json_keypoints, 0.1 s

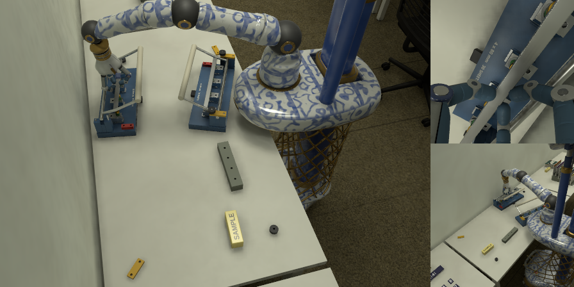R 637 -167 102, -13 -2 -99, 98 -15 -12, 19, tips 0 -17 131, 14 10 132, -14 10 133. Base. Camera 549 1009 1158, -15 -60 -78, -97 24 0
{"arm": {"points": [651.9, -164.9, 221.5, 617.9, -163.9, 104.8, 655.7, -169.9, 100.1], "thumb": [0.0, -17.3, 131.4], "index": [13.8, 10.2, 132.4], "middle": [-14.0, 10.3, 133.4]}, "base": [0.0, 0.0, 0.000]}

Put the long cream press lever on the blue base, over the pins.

{"arm": {"points": [654.7, -162.3, 216.2, 626.3, -164.3, 99.0, 649.7, -168.0, 95.8], "thumb": [0.0, -15.3, 130.7], "index": [11.0, 6.7, 129.5], "middle": [-11.2, 6.6, 129.9]}, "base": [-0.1, -0.2, 0.000]}
